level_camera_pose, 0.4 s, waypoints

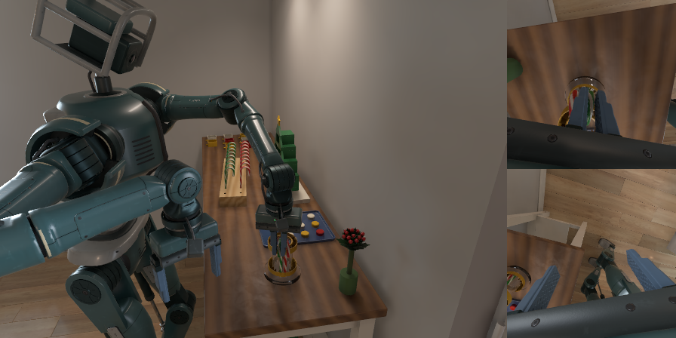R -129 439 483, 0 100 0, -80 0 -60, 96. L 52 539 700, 0 100 1, -98 0 22, 11. Base. Camera 679, -1 40 92, 100 3 0
R468610371500600500420500440096 L513635425500600501402500522011 B500500500

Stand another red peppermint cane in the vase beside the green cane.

R468610371501600500420500440096 L513625428500600501404500529011
